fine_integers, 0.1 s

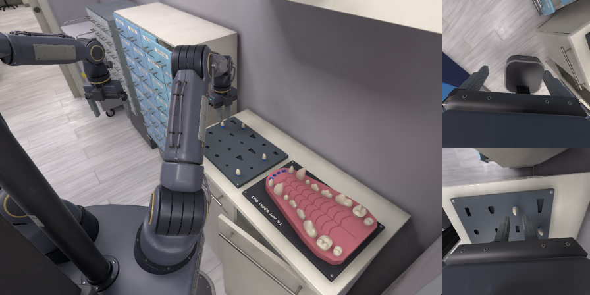R 605 -243 847, 0 0 -100, 67 -74 0, 25. L 456 134 955, 0 0 -100, 0 -100 0, 110. Base. Camera -257 -352 1454, 74 11 -66, 11 -99 -4
60534,-24347,84669,29291,11264,-79,2520,45637,13413,95467,31415,-11,-12,11000,0,0,0

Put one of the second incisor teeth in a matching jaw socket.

61135,-23782,82485,29300,11275,1,2520,45634,13394,95466,31413,-11,-4,11000,1,7,3
